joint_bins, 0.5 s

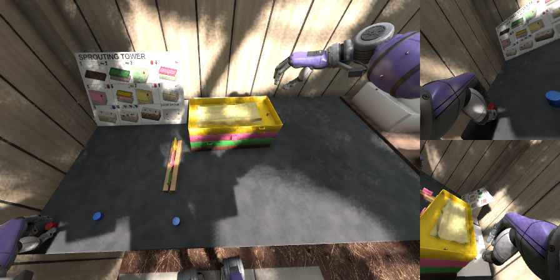R joints 102 68 -70 67 133 -60 -72, 596 -380 207, 29 23 -93, 53 77 36, 20, tips 15 29 124, 20 64 125, 4 64 125, -12 65 121. L joints 69 103 -106 133 -41 -53 138, 321 417 21, 37 4 -93, -86 -37 -36, 4, tips 15 -32 124, 16 -59 125, 6 -44 66, -10 -41 58. Torso joints 407. Base. Camera 169 -16 481, 61 -13 -78, -21 -98 0

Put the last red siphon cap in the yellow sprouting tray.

128 128 128 128 128 128 128 55 128 128 128 128 128 128 128 128 128 128 128 128 130 137 141 142 150 127 112 0 128 128 128 128 128 128 128 127 126 127 127 127 128 128 128 128
